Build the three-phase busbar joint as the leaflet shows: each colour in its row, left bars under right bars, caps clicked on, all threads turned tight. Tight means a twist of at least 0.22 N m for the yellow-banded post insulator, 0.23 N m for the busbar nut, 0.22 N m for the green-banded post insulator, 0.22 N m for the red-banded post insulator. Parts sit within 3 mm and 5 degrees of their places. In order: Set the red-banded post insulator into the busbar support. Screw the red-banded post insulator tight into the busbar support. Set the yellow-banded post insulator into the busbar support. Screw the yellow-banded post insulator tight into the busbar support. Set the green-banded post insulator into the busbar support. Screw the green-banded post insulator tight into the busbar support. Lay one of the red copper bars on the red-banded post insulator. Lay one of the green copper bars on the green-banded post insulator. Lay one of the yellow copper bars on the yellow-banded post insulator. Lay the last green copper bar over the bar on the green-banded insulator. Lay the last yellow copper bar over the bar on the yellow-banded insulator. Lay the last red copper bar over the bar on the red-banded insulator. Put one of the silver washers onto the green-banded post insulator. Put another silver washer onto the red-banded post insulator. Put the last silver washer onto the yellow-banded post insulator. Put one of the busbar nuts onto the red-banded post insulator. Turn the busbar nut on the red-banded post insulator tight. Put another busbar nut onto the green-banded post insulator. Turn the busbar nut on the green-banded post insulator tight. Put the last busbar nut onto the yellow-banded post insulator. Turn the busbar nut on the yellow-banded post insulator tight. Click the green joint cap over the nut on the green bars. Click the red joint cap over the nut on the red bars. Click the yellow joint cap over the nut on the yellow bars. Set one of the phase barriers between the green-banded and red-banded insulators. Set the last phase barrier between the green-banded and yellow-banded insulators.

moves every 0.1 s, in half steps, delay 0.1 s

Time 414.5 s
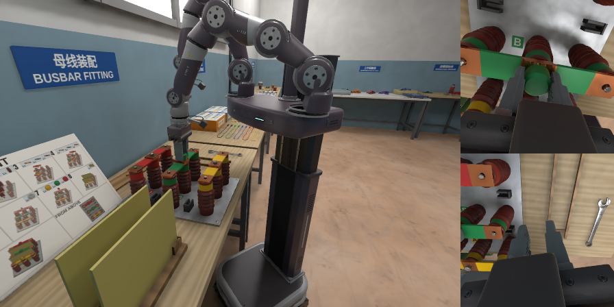C523 R447557498499600498503502600025e474436498 L453585438499600499525501597034e491469431

L504508501
L504498501
L504496501
hold
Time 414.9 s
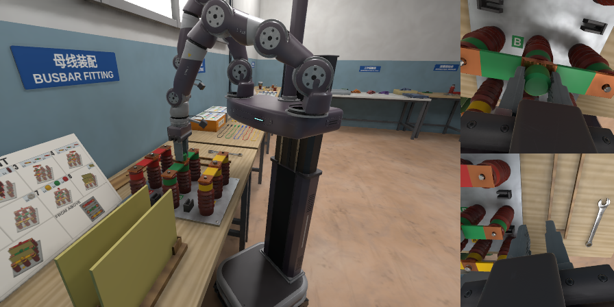C523 R446557498500600498504502600025e475436498 L453585438500600499525501597034e491469431

hold
L504496501501502498513
hold
L504496501500500500500
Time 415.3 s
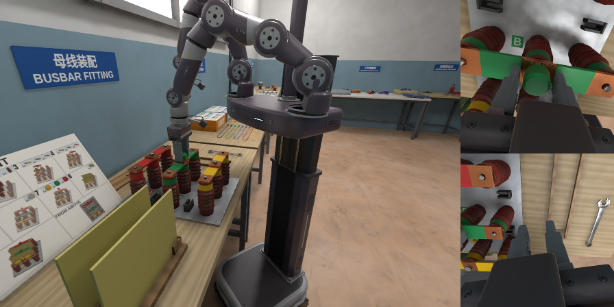C523 R446557498499600498504502600025e475436498 L453585438500600499525501597047e491469431

L503498500
hold
hold
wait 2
L501498498
